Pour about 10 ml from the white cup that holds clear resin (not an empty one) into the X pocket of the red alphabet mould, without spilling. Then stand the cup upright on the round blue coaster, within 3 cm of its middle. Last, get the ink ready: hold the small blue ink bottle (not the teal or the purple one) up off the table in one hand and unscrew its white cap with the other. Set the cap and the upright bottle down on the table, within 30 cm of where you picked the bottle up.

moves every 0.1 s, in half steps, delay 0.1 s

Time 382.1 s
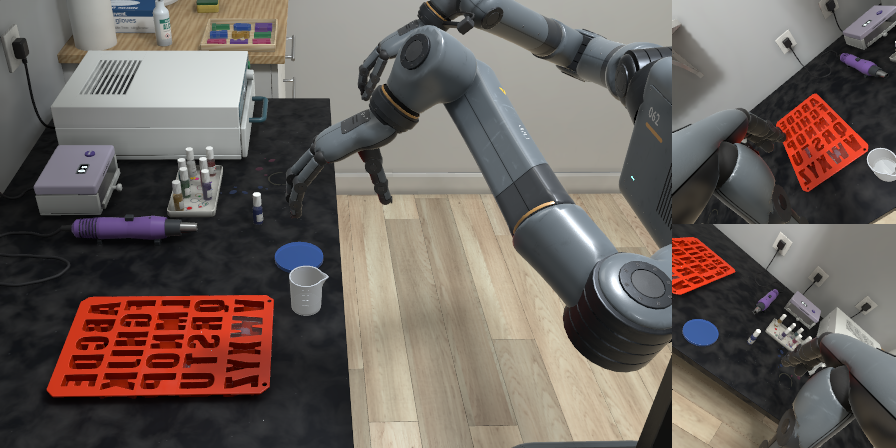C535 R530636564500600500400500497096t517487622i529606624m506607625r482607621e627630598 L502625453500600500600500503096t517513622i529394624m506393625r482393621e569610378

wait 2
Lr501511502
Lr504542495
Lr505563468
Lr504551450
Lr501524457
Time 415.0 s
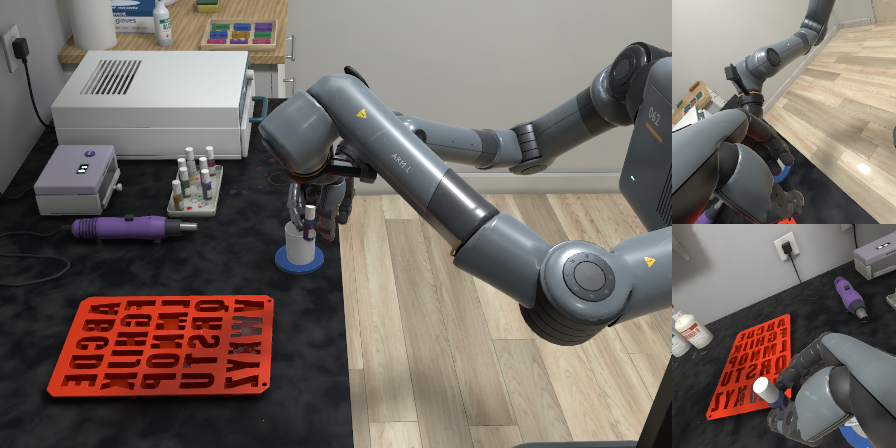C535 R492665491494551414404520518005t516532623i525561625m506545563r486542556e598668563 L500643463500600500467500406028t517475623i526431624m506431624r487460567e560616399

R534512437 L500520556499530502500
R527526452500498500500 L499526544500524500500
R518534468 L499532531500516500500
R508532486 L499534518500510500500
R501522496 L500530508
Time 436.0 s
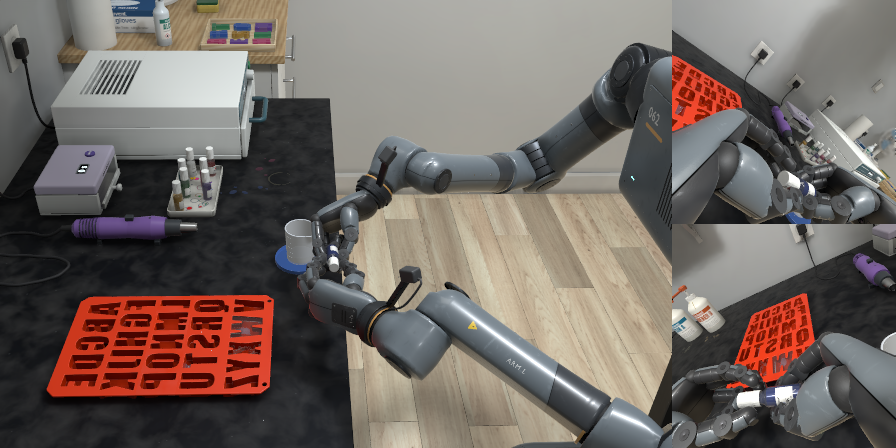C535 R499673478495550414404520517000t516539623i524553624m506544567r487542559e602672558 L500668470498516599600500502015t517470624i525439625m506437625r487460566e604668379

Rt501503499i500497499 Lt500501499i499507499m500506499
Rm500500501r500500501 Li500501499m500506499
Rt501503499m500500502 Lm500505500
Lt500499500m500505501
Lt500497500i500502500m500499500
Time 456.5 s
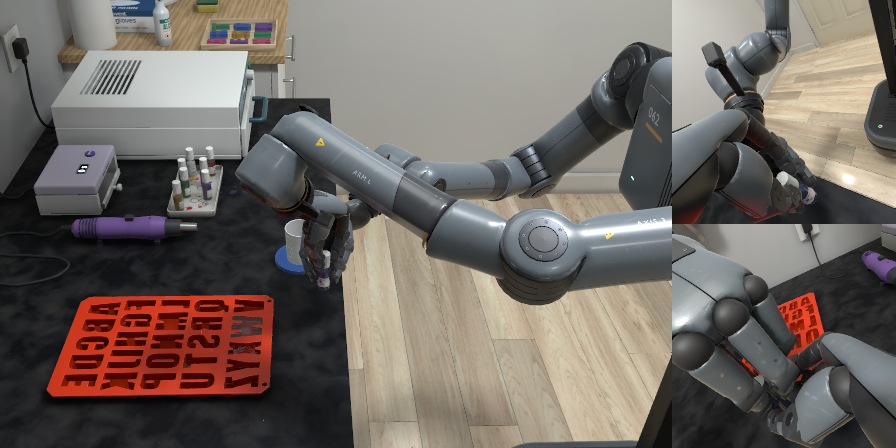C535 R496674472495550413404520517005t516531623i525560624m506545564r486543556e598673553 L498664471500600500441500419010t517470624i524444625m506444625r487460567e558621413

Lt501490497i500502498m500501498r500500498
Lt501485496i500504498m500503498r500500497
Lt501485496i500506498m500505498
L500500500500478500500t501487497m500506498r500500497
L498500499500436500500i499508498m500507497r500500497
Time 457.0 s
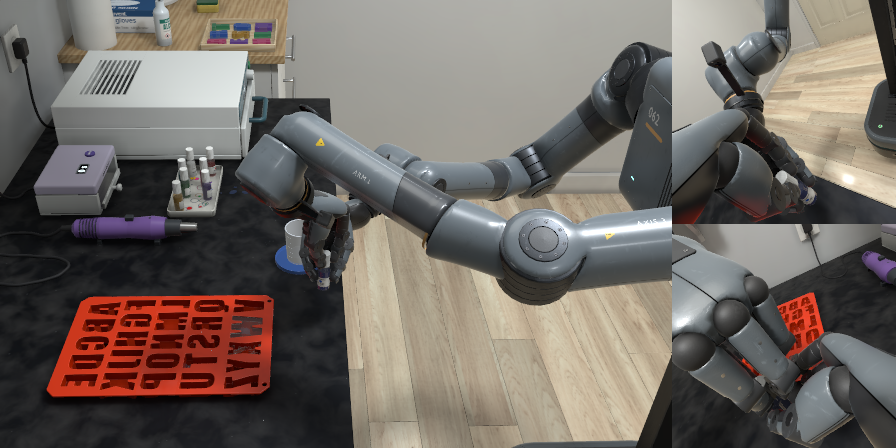C535 R496674472495550413404520517005t517531623i525560624m506545564r486543556e598673553 L498664471500600500441500419007t517467623i524444625m506443624r487460564e558621413

L499502496500408500500r500500497e529542390
L500500494500400500500t502488496i499507497r500500497
L501502498500398500500
L500504500500396500500r500499497
L498502499500398500500
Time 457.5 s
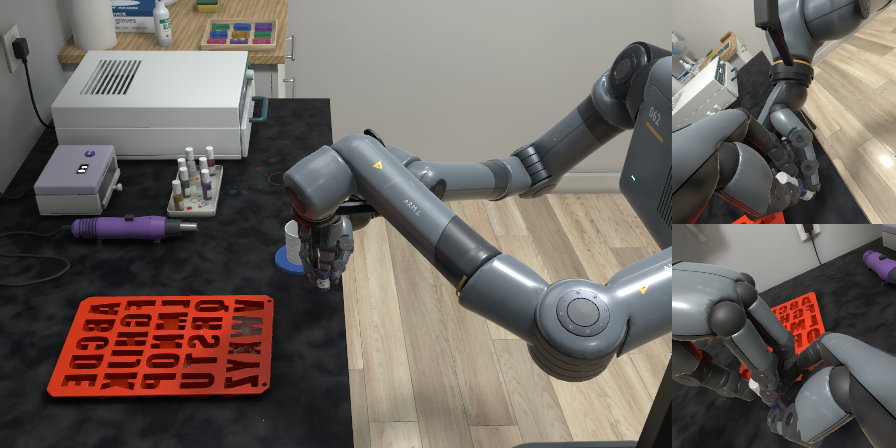C535 R496674472495550413404520517005t517531623i525561625m506545564r486543556e598673553 L497664470500600499516499401007t516467624i524445624m506443624r487460560e565629390

L499504498500398500500
L501504498500398500500i500505498r500499498
L501504498499398502500
L501502498498420501500
L500502500498460501500
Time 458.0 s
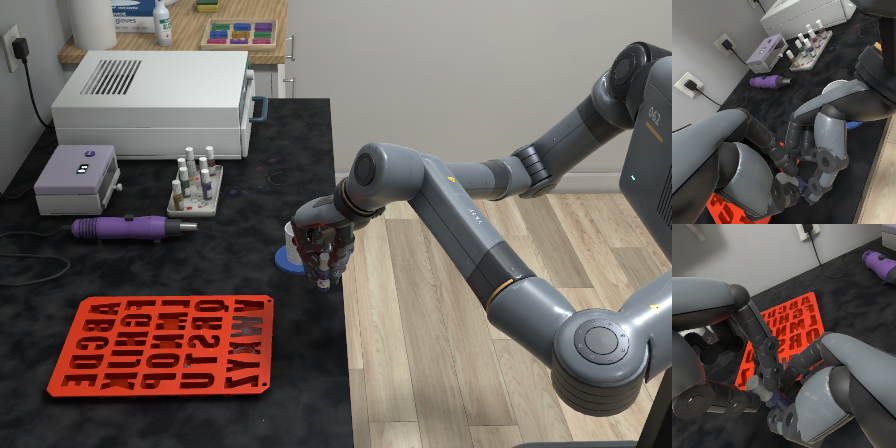C535 R496674472495550413404520517005t516531623i525561625m506545564r486543556e598673553 L497664470500600501590500456007t516467623i524445624m506444624r487458557e569634385

hold
hold
hold
hold
hold
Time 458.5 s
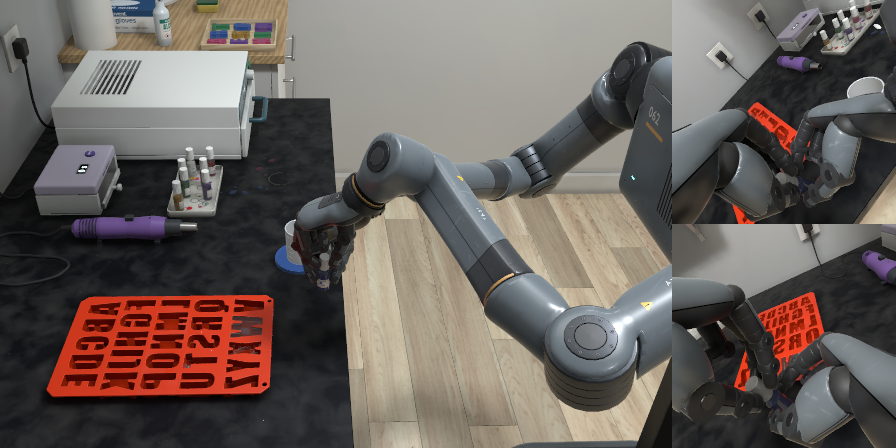C535 R496674472495550413404520517005t516531623i525561625m506545564r486543556e598673553 L497664470499600500596501472007t516467623i524445624m506444624r486458556e569635387

hold
Lt502491498i500504499m500505498r500499500
Lt501497499i500501499m500502499r500499500
Lt500501500i500499500m500499500r500501500
Lt500501500i500499500m500498500r500501500
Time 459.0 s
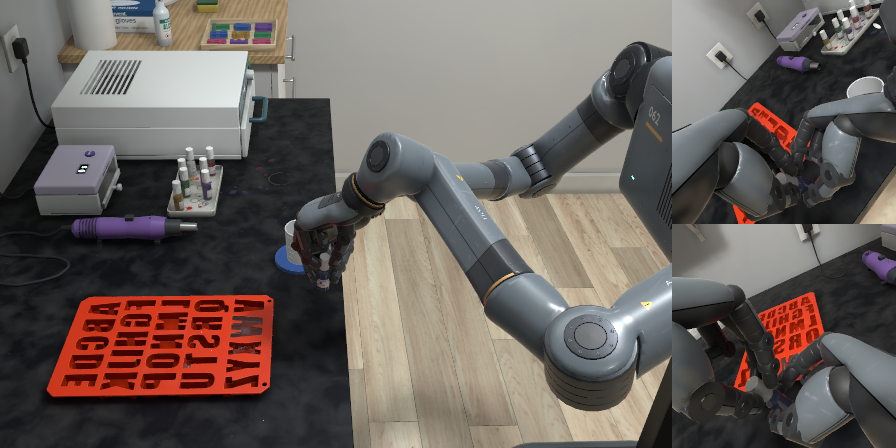C535 R496674472495550413404520517005t516531623i525561625m506545564r486543556e598673553 L497664470499600500596501472007t517468624i524444624m506444624r486457556e569635387

Lt500501500i500498500m500498500
Lt500502500i500497500m500498500
Lt500505500i501492500m500493500r500500502
Lt500506500i501489501m500492500r500501505
Lt500503500i501489500m500493500r500500506
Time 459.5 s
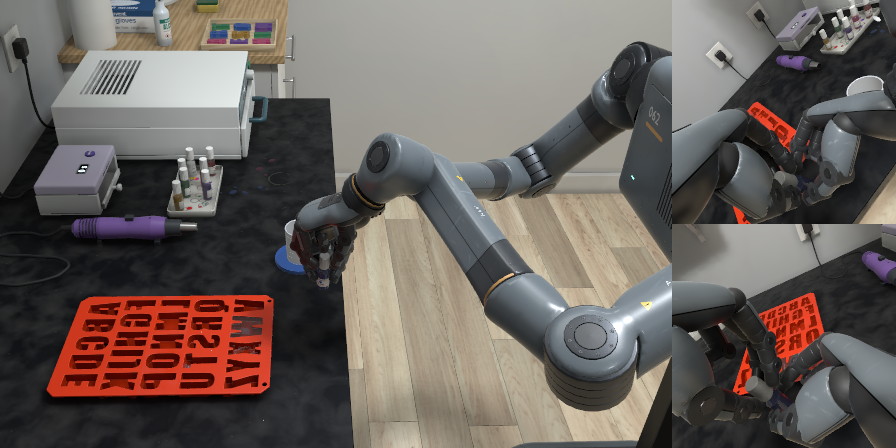C535 R496674472495550413404520517005t516531623i525561625m506545564r486543556e598673553 L497664470500600500596500472015t516471624i525440624m506439624r487458557e569635387

Rt504509498i499490496 Li500496500r500501506
Lr500501505
Lr500501504
hold
hold
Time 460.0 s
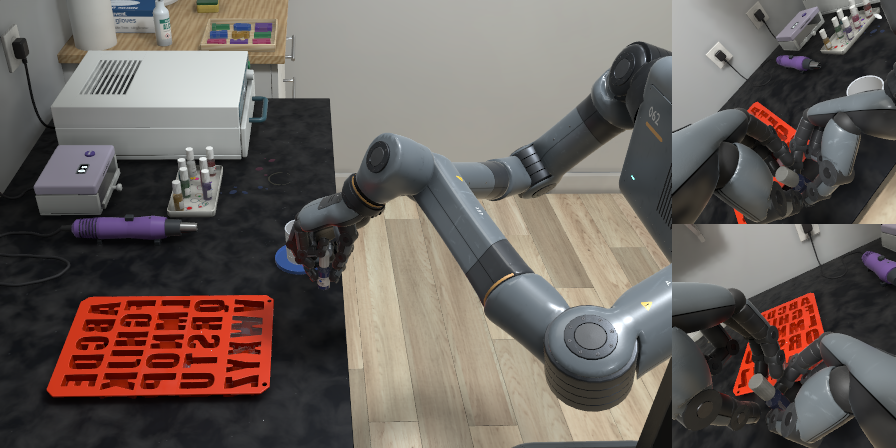C535 R496674472495550413404520517006t518530623i525560624m506545564r486543556e598673553 L497664470500600500596500472026t516474624i525432624m506433624r487460565e569635387

L500500500501542498500
L500498500501586498500
L500498500502602501500
Rt501511497i499491497 L500496500504602501500
L501496502502602501500
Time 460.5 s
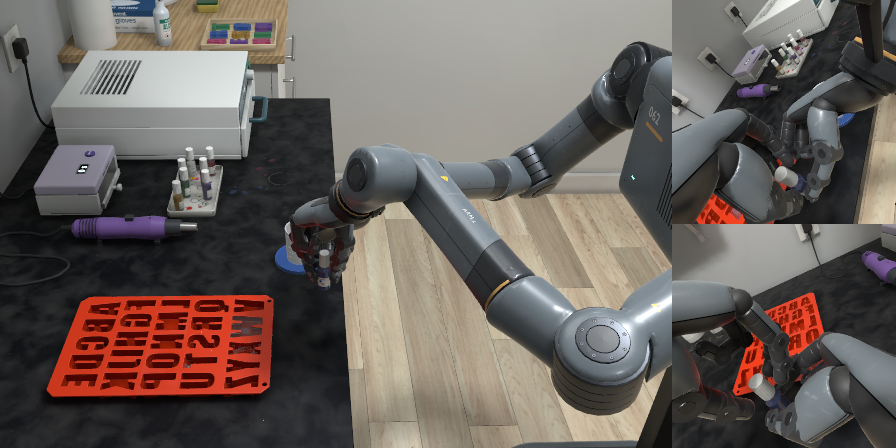C535 R496674472495550413404520517006t518530623i525560624m506545564r486543556e598673553 L497665470500600499571499429026t516474624i525432624m506432624r487460566e569632384

L501494504502602501500
L503496505502602499500
L503496503502604499500
L503496503502604501500
L503496503502596501500
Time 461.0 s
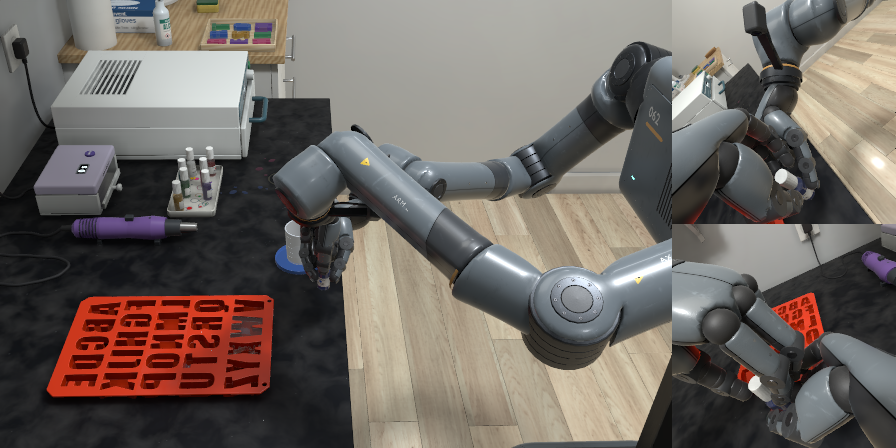C535 R496674472495550413404520517005t517531623i525560624m506545564r486543556e598673553 L497664470500600500483500401026t516474624i525432624m506432624r487460566e562626397

L503498503500560500500
L504498501498522499500
L503500497498504499500
Lt500497500i500501500m500502500
L500500500t500495500i500503500m500505500
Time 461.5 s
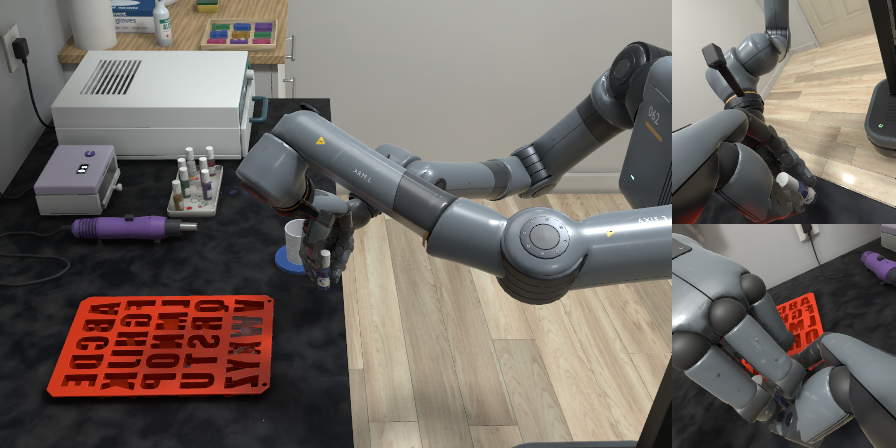C535 R496674472495550413404520517005t517531623i525560624m506545564r486543556e598673553 L498664471500600500441500419026t516474624i525432624m506433624r487460566e558620412

Lt500495500
Lt500495500i500503500m500505500
Lt500495500i500503500m500505500
Lt500495500i500503500m500505500
Lt501500500i500503500m500505500
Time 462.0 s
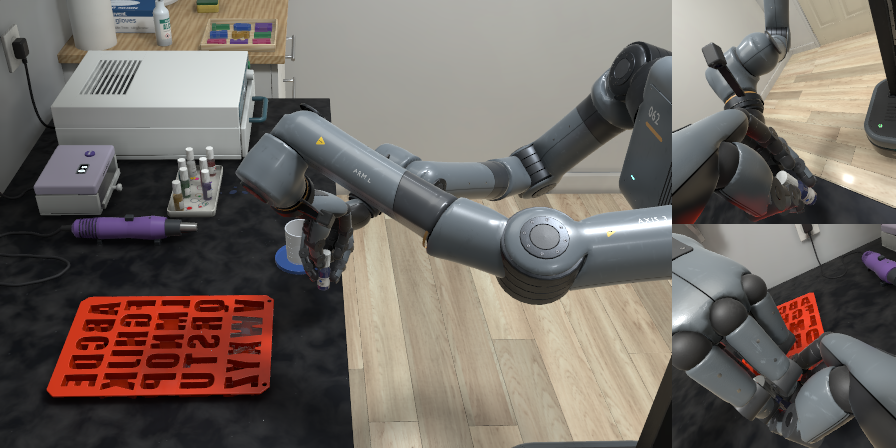C535 R496674472495550413404520517005t516531623i525560624m506545564r486543556e598673553 L498664471500600500441500419013t516467624i525436624m506440625r487460566e558620412

Li500504501m500501500
Lm500499499
Li500505500
Li499507500m500499500
Li499507500
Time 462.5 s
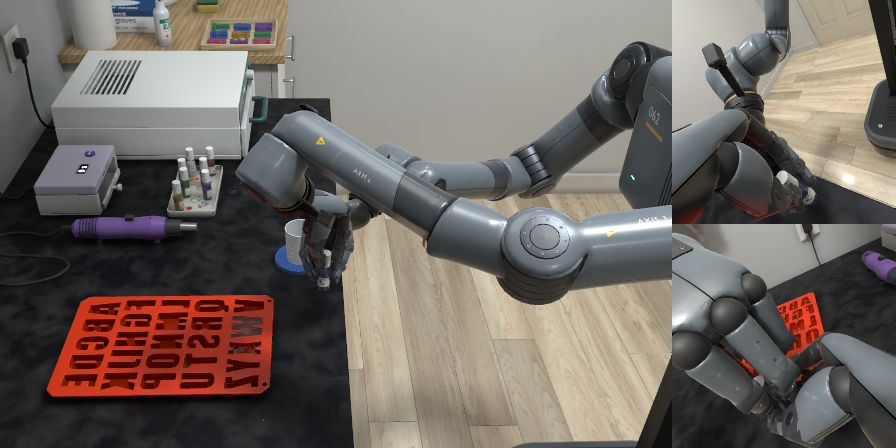C535 R496674472495550413404520517005t516531623i525560624m506545564r486543556e598673553 L498664471500600500441500419011t517468624i525441625m506441624r487460566e558620412

Lt500497499i500502499
Lt500492498i500502498m500502499r500500499
Lt501488497i500503498m500504499r500500497
Lt501488497i500505498m500504498
L500500500500494500500t501490498r500500497
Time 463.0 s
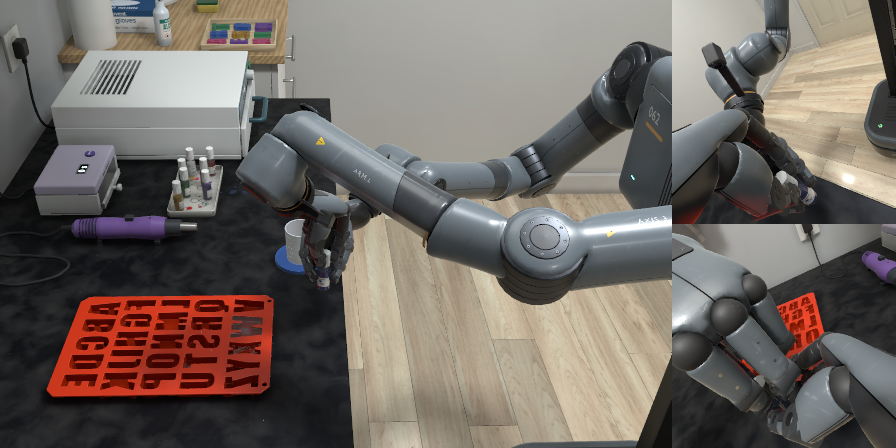C535 R496674472495550413404520517005t517531623i525560624m506545564r486543556e598673553 L498664471500600500441500419008t517467623i524443625m506441624r487460565e558620412

L498500499500458500500i499506498r500500497
L498500499500420500500
L499500496500402500500t502491497r500500497e531534390
L501500496500398500500t502489496i499507497m500505498
L500502500500396500500t502488496r500499497
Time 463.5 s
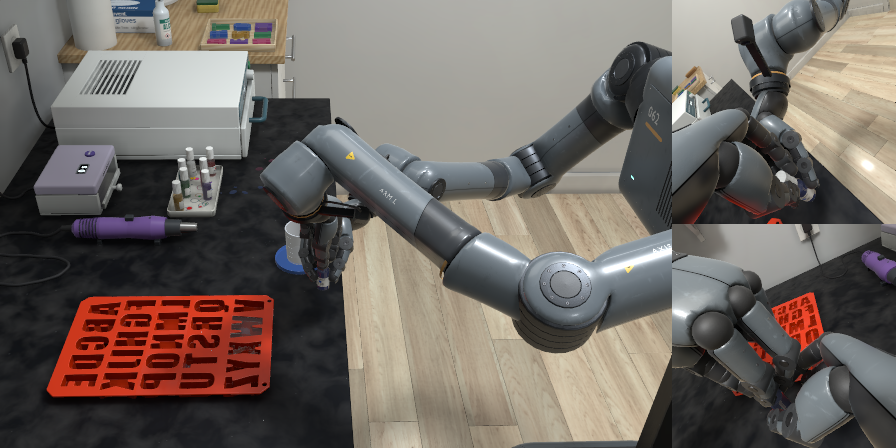C535 R496674472495550413404520517005t517531623i525561624m506545564r486543556e598673553 L497664470500600499496499400007t516466624i524444625m506441624r487460560e564627391

L499502502500396500500t502487496
L500502500502398501500m500505498r500499498
L501504498502400501500r500499499e515522486
L501504498500398500500r500499499
L499502498498404499500
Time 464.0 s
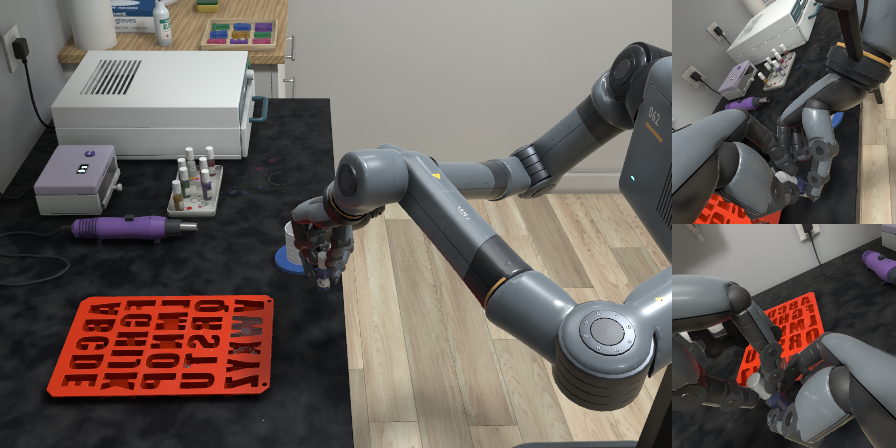C535 R496674472495550413404520517005t517532623i525561625m506545564r486543556e598673553 L497664470500600500573500432007t516466623i524444624m506441624r487458557e569630382

L498502499498440501500
L500502500498478501500
hold
Lt503489496
L501502498500500500500t503487496
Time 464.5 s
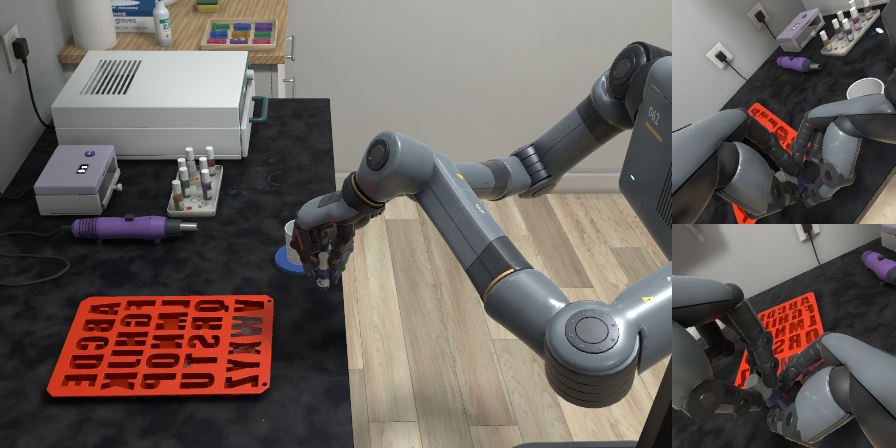C535 R496674472495550413404520517005t517532623i525561625m506545564r486543556e598673553 L497664470500600500596500472006t516466623i524444624m506441624r486458557e568633386

hold
hold
Lt502488496
L501498498
L500494500
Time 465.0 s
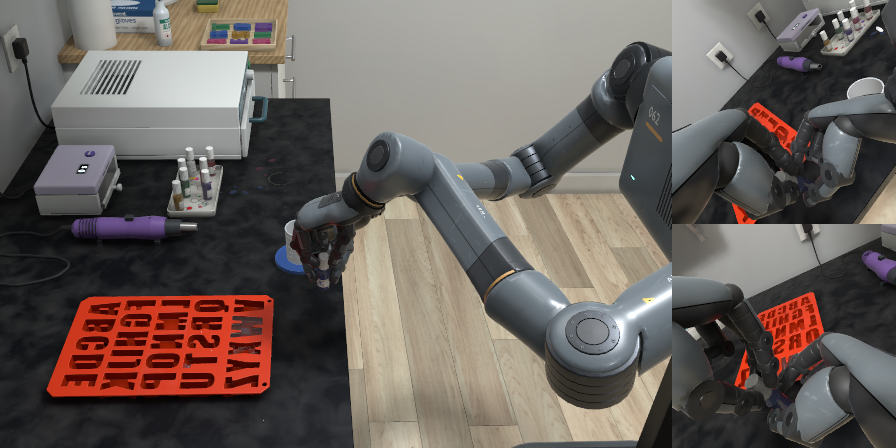C535 R496674472495550413404520517005t516532623i525561625m506545564r486543556e598673553 L497664470500600501596501472006t517465623i524444624m506441624r486458557e568633386

L500492500t501490497i499506498m500504498
L500492500t501492498m500503499r500499499
L500494500
hold
Li500505498
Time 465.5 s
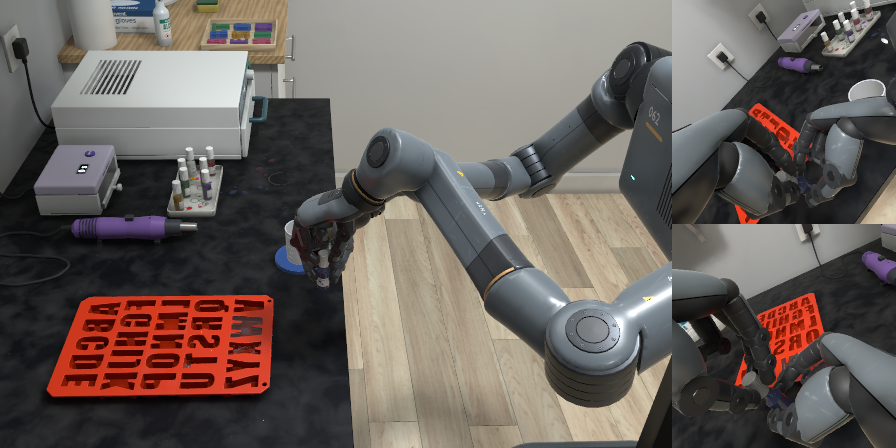C535 R496673472495550413404520517005t517532623i525561624m506545564r486543556e598673553 L497662470500600500596500472007t517466623i524444624m506441624r486457556e568632386

hold
hold
hold
hold
L500492500
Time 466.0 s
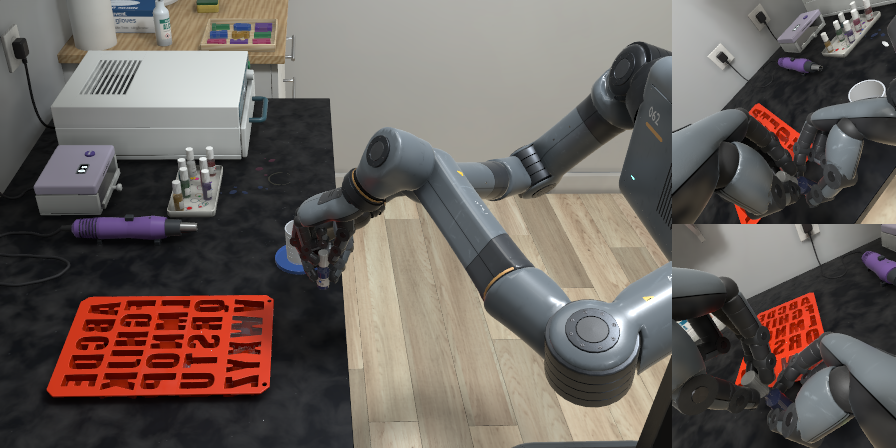C535 R496674472495550413404520517005t517532623i525561624m506545564r486543556e598673553 L497662470500600500596500472007t517466624i524443624m506441624r486457556e568632386

L500484500
L500472500
L502462501
R496496505 L502456501
R492490512 L500458500
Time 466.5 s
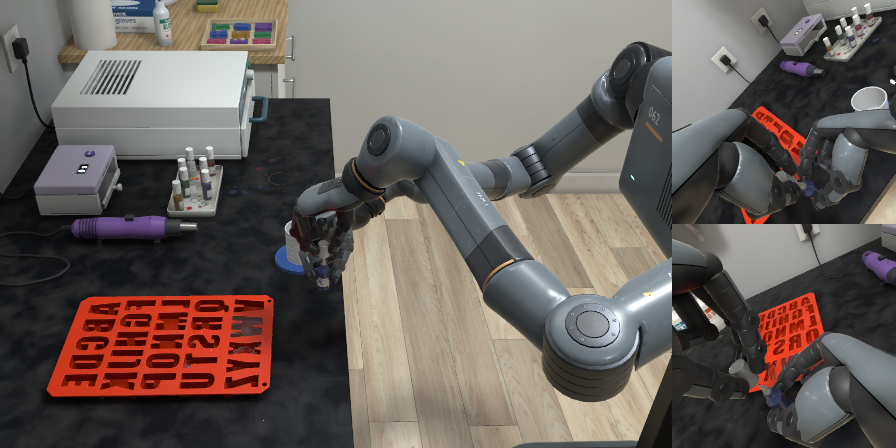C535 R496674472495550413404520517005t517532623i525561624m506545564r486543556e598673553 L497657470500600500596501472007t517466624i524443624m506441624r486457556e567630387

R482482526 L500468500
R471478539 L500480500
R463478554
R459482561
R454484570 L500500500
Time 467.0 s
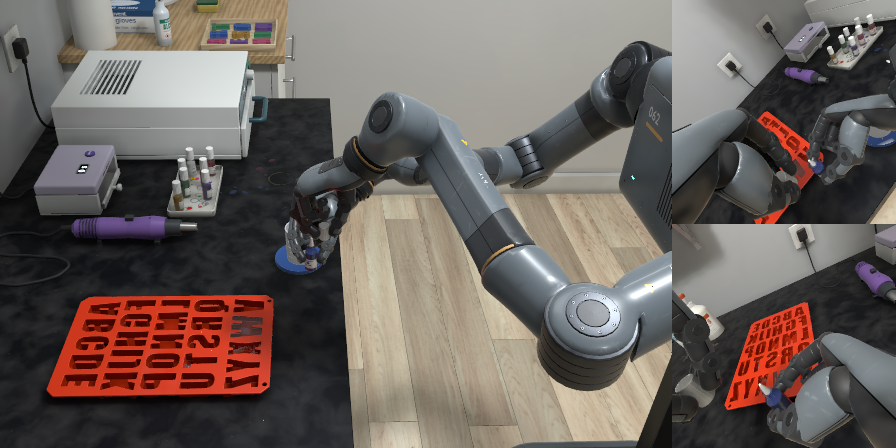C535 R489669482495550413404520517005t517532623i525561624m506545564r486543556e593667558 L497650470500600500596500472007t517466624i524443624m506441624r486457556e566627387

R453484573
R454486576
R456492576 L499500502
R462498578502502501500 L498506506500506500500
R467502582502504501500 L494514513500512500500
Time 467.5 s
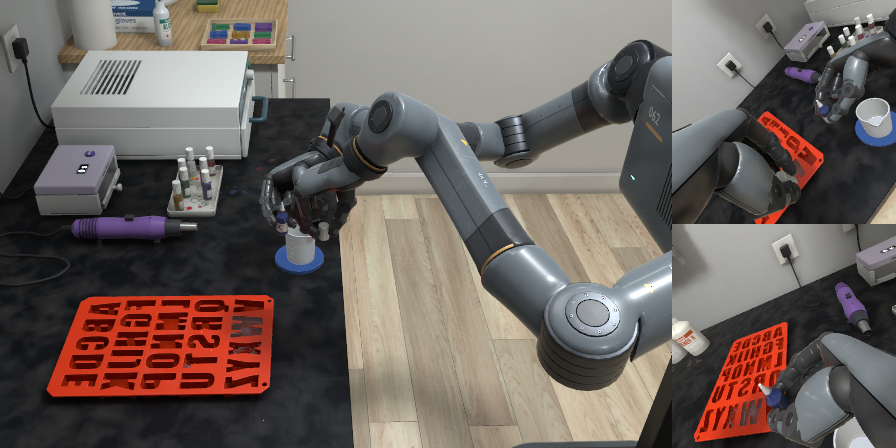C535 R478666500495549413403520517005t517532623i525561624m506545564r486543556e589661563 L497650470500600500596500472007t517466624i524443624m506441624r486457556e566627387

R473508584501504498500 L489528524500520500500
R474510584501504498500 L484540533500530500500
R474512584500504500500 L480548538500536500500t500491497m500504498
R474512586500504500500 L480550540500536500500t500489497i500506499m500505498
R474512584502504501500 L480552538500534500500t501488496i499507498m500506497
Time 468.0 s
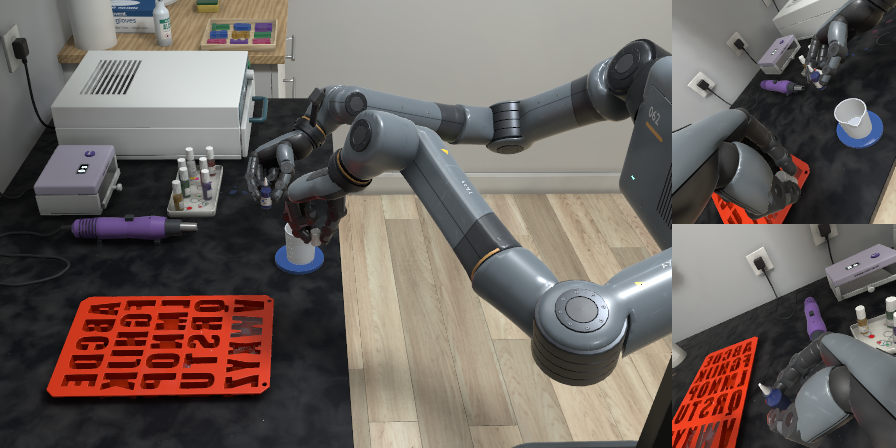C535 R469668525492549413404520520005t517532623i525561624m506545564r486543556e586655567 L493659478500600500586500448007t517466623i524443624m506441624r486457556e564630393

R476514578502504501500 L483554535502532501500
R483526564 L489558524502522501500e499512518
R488538547 L494564513502512501500
R493552531 L497566503
R495558517 L500570500t501490497i500505498m500505498
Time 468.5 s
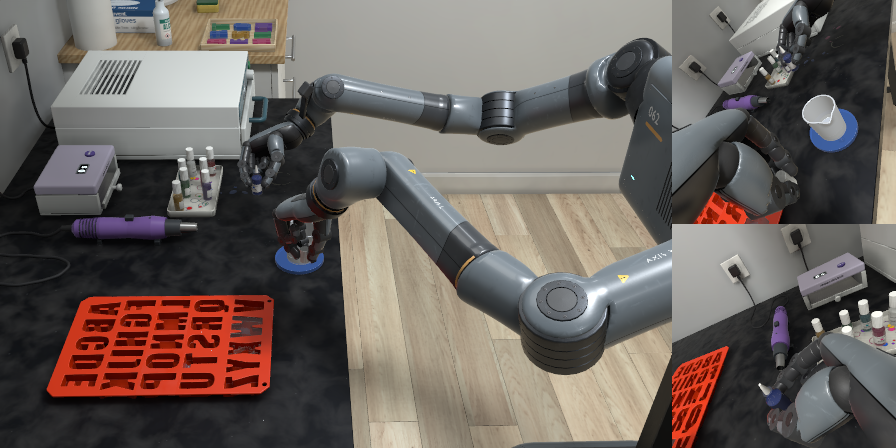C535 R464675543490550414404520522005t517532623i525561624m506545564r486543556e581651566 L490676485500600500573500432006t517465623i524444625m506442624r486457556e564635398

R497562511 L500566500500500500500t501492498m500504499
R497558510 L501560498
R500540508 L500544500m500504498
R501522504 L501528498i500504499
R501510502 L501512498
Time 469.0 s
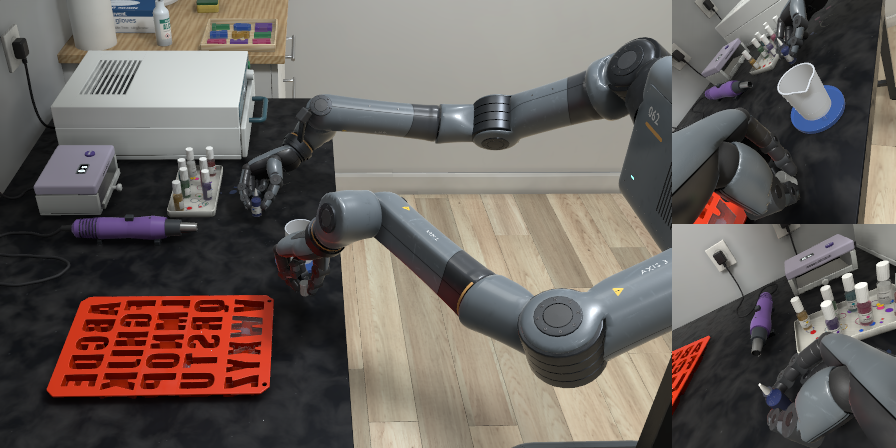C535 R463689545490549414404520522005t517532623i525561624m506545564r486543556e579652562 L490690485501600500573499432007t517466624i524444624m506442624r486457556e566640400

hold
hold
hold
hold
R500498500
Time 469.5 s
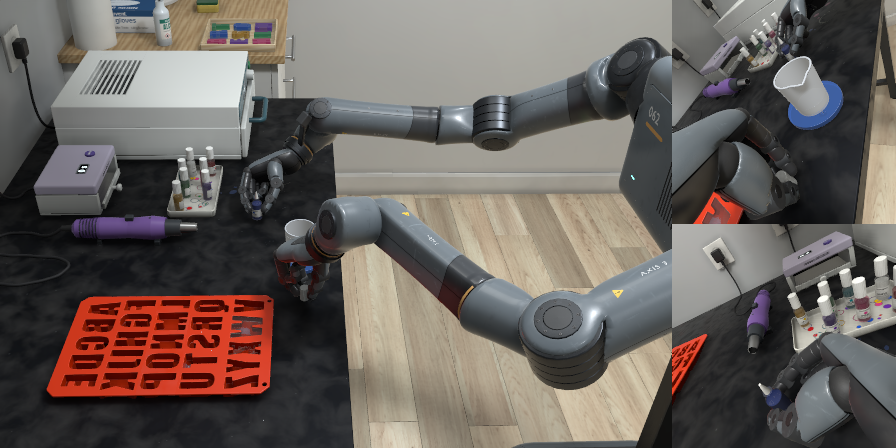C535 R463690546490550414405520522005t517532623i525561624m506545564r486543556e579652562 L490692485500600500573500432007t517466624i524444625m506442624r486457556e566641400

hold
hold
hold
R500500500
R500504500 L502504501
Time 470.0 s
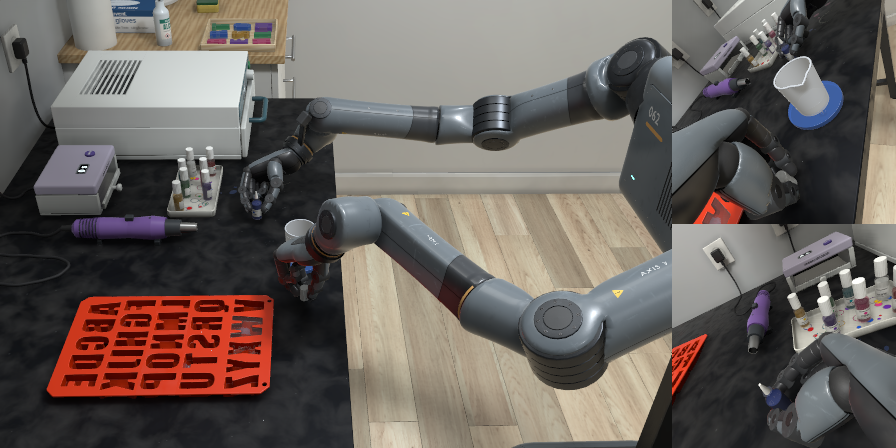C535 R463690546490550414405520522005t517532623i525561624m506545564r486543556e578652562 L490692485500600500573500432007t517466624i524444625m506442624r486457556e566641400

R500508500 L502508501
R500510500 L500510500
R500510500 L500510500
R501510498 L500510500
R501508498 L500510500
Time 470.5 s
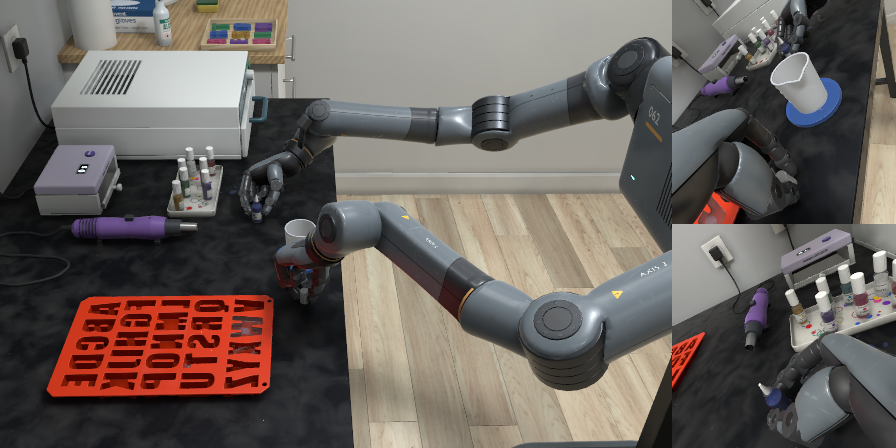C535 R463692546490550414405520522005t517532623i525561624m506545564r486543556e578652561 L490694485500600500573500432007t517466624i524444625m506442624r486457556e567642401

R500508500 L500510500
R500500500t502507498i499492497 L500498500t502489497i500506498
L500498500
hold
Rt502508498i499492498
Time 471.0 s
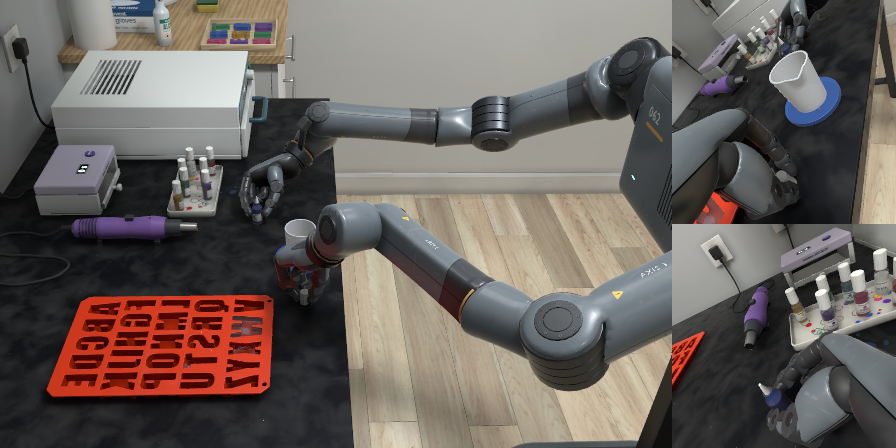C535 R463693546490550414405520522005t517531623i525560624m506545564r486543556e578652561 L490694485500600500573500432007t517466624i524444625m506442624r486457556e567642401

hold
hold
Rt502507499i499494498 Lt501492498i500505499
R500504500r500500501
R500510500 Li500505498
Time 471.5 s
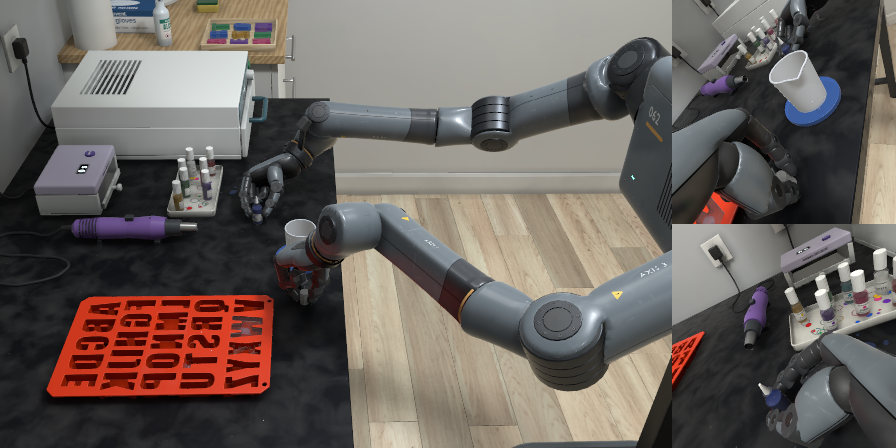C535 R463693546490550414405520522006t517531623i525560625m506545564r486543556e578652561 L490694485500600500573500432007t517466624i524444625m506442624r486457556e567642401

R500500500 Lt501491497
Rt501509498i499493498
hold
Rt501508498
hold
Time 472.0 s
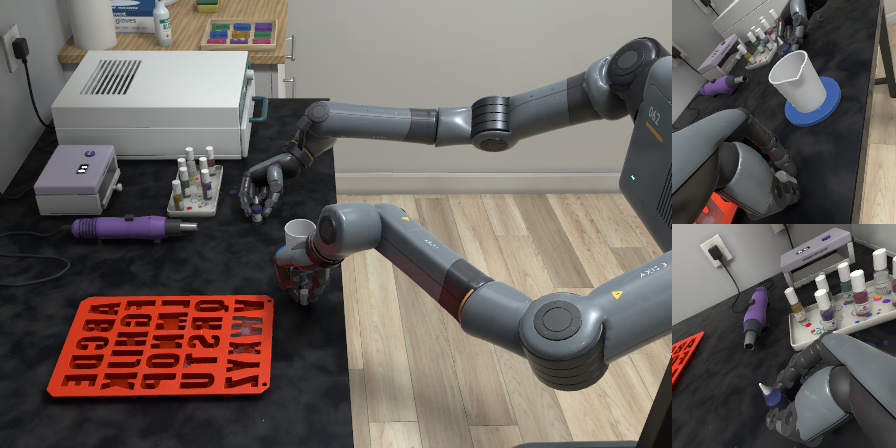C535 R463693546490550414405520522005t517531624i525561625m506545564r486543557e578652561 L490694485500600500573500432007t517466623i524444625m506442624r486457556e567642401

hold
Rt501506498i499493498 Lt501493498i500504499m500503499
Rt501503499i500497499 Lt500497499i500502499m500501499
Rt500499500i500501500 Lt500501500i500499500m500499500
Rt500499500 Lt500501500i500499500m500499500
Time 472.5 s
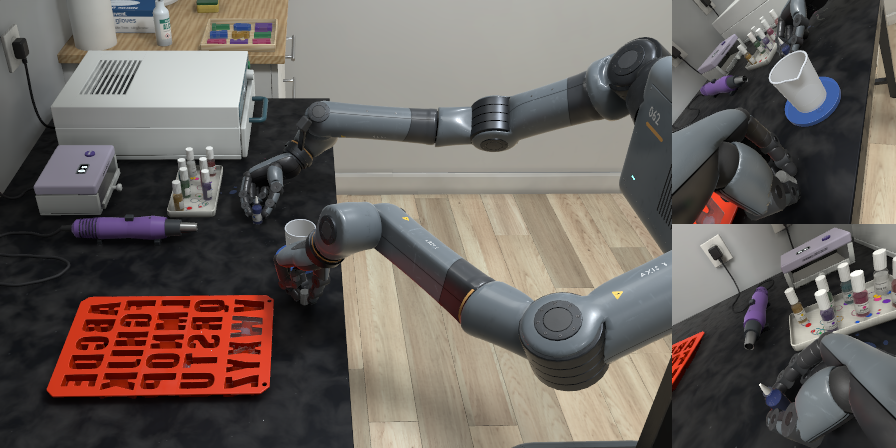C535 R463693546490550414405520522006t517530623i525561625m506545564r486543557e578652561 L490694485500600500573500432007t517466623i524444625m506441624r486457556e567642401

Rt500498500i500502500 Lt500501500i500498500m500498500
Rt500498500i500502500 Lt500502500i500498500m500498500
Rt500496500i500505500m500500501 Lt500504500i501495500m500495500r500500501
Rt500491500i501510500m500499505r500500504 Lt500509500i501488500m500490501r500501505
Rm500498507r500498507 Lt500507500m500492501r500503506
